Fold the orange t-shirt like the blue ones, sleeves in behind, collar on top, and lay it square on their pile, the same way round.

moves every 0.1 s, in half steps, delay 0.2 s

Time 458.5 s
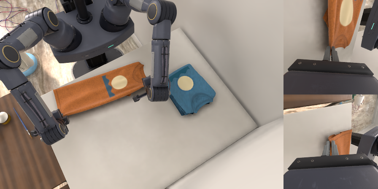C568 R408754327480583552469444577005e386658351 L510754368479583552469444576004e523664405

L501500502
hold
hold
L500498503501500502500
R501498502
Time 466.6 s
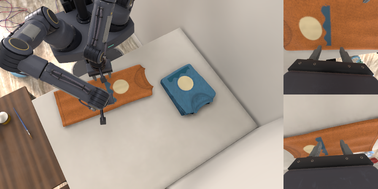C568 R458749343491596525404498472062e398655353 L455750376500600501404500472062e478631422

R510528510500494500500 L491528495498494501500
R508524507500496500500 L494526495500496500500
R505520506500496500500 L494520499500496500500
R502512503 L497512500
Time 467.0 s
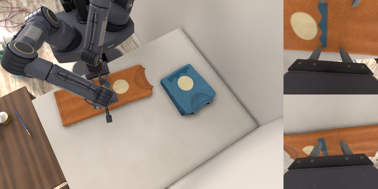C568 R461755345491597524406500465062e401658351 L451755375500600500406500465062e472634419

R502506503
L501500502
hold
hold
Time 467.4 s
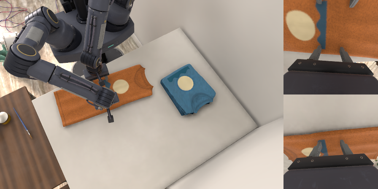C568 R462758346491597524407500464062e403660350 L451758375500600500407500464062e470636417

R498500501 L501502502
R498502501 L501504502
R500506503 L500506503
R500510503 L500510503
R501512502 L500512503
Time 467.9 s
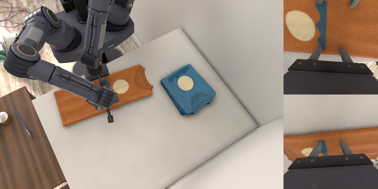C568 R462758345491597524407500464062e403660350 L451758374500600500407500464062e470636416

R501514502 L501514502
R501512502 L501512502
R500510503 L501510502
R500508503 L500508503
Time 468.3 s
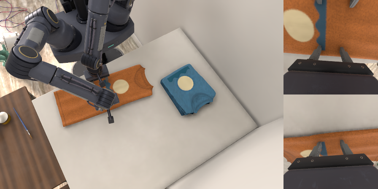C568 R462761345491597524407500464062e404662349 L451761374500600500407500464062e470638415

R500506503 L500506503
hold
hold
hold
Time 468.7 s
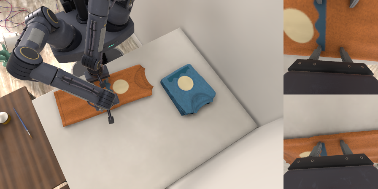C568 R462762345491597524407500464062e404663349 L451763374500600500407500464062e469639414

hold
hold
R500502503500500500497 L500502503500500500497
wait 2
R500502503500500500497
hold
R500502503500500500497 L501502502500500500497
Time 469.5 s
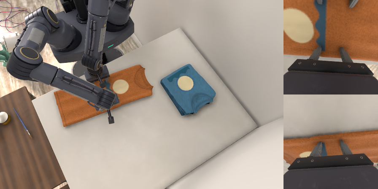C568 R462762345491597524407500464057e404663349 L451763374500600500407500464059e469639414

hold
R500502503500500500497 L500502503500500500497
hold
R500502503500500500497 L500502503500500500497
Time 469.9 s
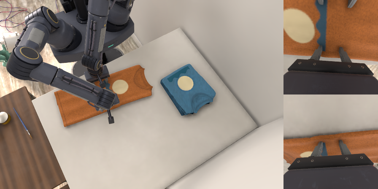C568 R462762345491597524407500464052e404663349 L451763374500600500407500464054e469639414

hold
R500502503500500500497 L501502502500500500497
hold
R500502503500500500497 L501502504500500500497
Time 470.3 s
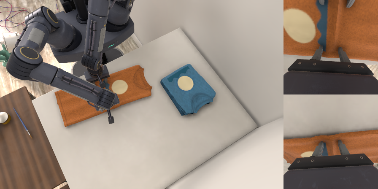C568 R462762345491597524407500464047e404663349 L451763374500600500407500464049e469639414

hold
R500502503500500500497 L500502503500500500497
hold
R500502503500500500497 L500502503500500500497
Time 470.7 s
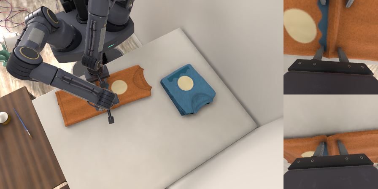C568 R462762345491597524407500464042e404663349 L451763374500600500407500464044e469639414

hold
R500502503501500502497 L502502503500500500497
hold
R500502503500500500497 L500502503500500500497
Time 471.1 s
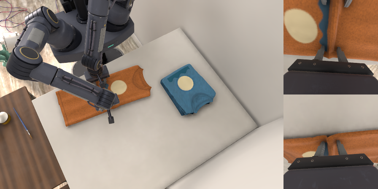C568 R462762345491597524407500464037e404663349 L451763374500600500407500464038e469639414

L500502503
R498502501500500500497 L500502503500500500497
hold
R500502503500500500497 L500502503500500500497
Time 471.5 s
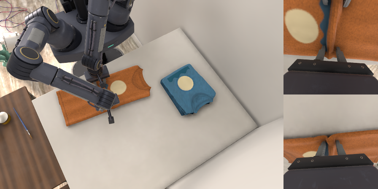C568 R462762345491597524407500464032e404663349 L451763374500600500407500464033e469639414

hold
R500502503500500500497 L502502503500500500497
hold
R500504503500500500497 L500502503500500500497
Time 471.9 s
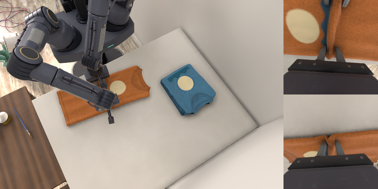C568 R462762345491597524407500464027e404663349 L451763374500600500407500464028e469639414

L500502503
R498502501498500501497 L500502503500500500497
hold
R500504503500500500497 L501502504500500500497
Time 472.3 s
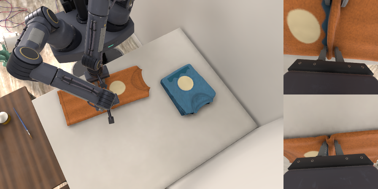C568 R462762345491597524407500464022e404663349 L451763374500600500407500464023e469639414

hold
R500502503500500500497 L500502503502500499497
hold
R500504503501500502497 L501504502500500500497
